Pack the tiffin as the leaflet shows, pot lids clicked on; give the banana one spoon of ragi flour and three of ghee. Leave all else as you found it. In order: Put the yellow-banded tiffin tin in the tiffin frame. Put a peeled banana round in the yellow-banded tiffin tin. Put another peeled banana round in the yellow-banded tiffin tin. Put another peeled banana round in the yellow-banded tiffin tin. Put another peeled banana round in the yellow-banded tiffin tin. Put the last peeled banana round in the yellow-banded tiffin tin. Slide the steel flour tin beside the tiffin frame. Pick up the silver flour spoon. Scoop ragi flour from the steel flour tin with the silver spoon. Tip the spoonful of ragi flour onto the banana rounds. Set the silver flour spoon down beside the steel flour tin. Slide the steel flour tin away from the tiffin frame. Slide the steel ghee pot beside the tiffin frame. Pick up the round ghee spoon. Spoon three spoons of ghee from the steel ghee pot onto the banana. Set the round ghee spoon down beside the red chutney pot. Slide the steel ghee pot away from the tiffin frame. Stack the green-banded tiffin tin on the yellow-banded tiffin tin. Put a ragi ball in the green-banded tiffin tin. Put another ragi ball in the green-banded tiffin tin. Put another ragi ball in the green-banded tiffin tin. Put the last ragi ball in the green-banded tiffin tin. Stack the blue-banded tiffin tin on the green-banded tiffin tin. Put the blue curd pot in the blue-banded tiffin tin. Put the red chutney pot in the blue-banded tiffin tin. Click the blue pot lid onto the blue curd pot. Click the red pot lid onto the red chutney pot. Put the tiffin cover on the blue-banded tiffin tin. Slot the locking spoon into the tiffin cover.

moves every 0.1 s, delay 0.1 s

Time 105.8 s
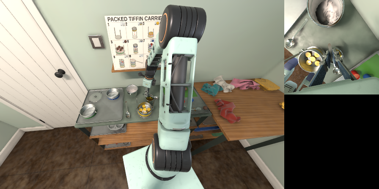C548 R510652385493600502534500594010e525520322 E480548

R481500498500482501500
R483500498500484501500
R486500499500487501500e496501502
R491500499500491501500
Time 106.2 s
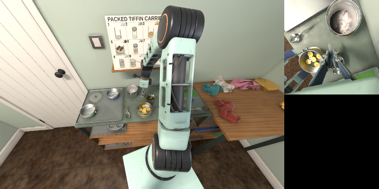C548 R502652384492600500506500600010e524521324 E480548

hold
R499500500
hold
hold
hold
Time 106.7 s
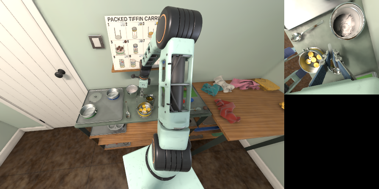C548 R501652384491600500503500600010e524521324 E480548

R499500500501500508500
R499499501501500516500
R503500501500500520500
R504502501500500520500
